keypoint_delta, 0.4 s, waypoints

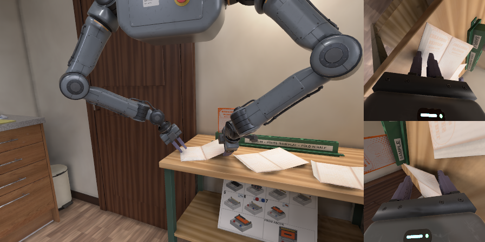R 187 309 886, -3 60 80, 3 80 -60, 66. L -10 343 970, 56 82 15, 79 -58 20, 17. Base. Camera 1164, -1 21 98, 100 3 0

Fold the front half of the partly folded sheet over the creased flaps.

R466457509502503498501497504 L500507499502499501495504499 B500500500
